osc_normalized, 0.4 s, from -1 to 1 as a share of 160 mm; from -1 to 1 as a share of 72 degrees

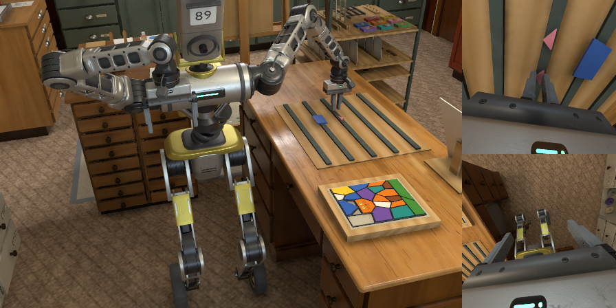R 317 -126 352, 0 0 -100, 0 -100 0, 110. L -211 595 38, 0 0 -100, 0 -100 0, 13. Base. Camera 1397 -177 931, -83 16 -54, 22 98 -5

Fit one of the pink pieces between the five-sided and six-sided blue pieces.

[0.000, 0.000, 0.000, 0.000, 0.000, 0.000, -1.00, 0.364, 0.008, 0.167, 0.002, 0.001, 0.049, 0.82, 0.000, 0.000, 0.000]
